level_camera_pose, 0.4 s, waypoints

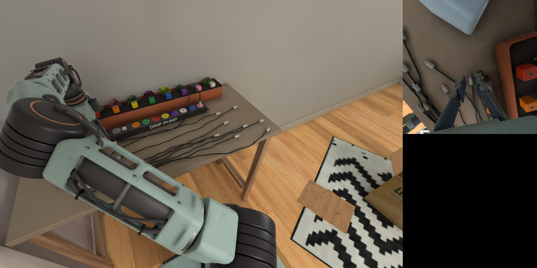R -387 517 491, 8 100 5, -40 -1 92, 24. Base. Camera 1349, 0 71 70, 100 0 0
R403629373508600505460499592024 B500500500

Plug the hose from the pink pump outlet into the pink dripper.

R404637373507600504460499592019
